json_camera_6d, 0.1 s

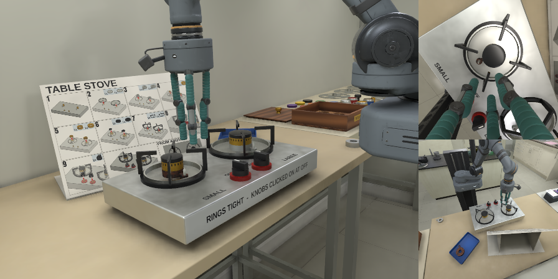R -34 -11 767, 5 96 27, -87 -9 48, 36. Camera 356, -5 -96 -27
{"arm": {"position": [-0.034, -0.011, 0.767], "rotation": [-0.483, 0.261, -0.836, -0.874, -0.088, 0.477], "gripper": 0.036}}

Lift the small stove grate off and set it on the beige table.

{"arm": {"position": [-0.033, -0.007, 0.768], "rotation": [-0.487, 0.257, -0.835, -0.872, -0.089, 0.481], "gripper": 0.028}}
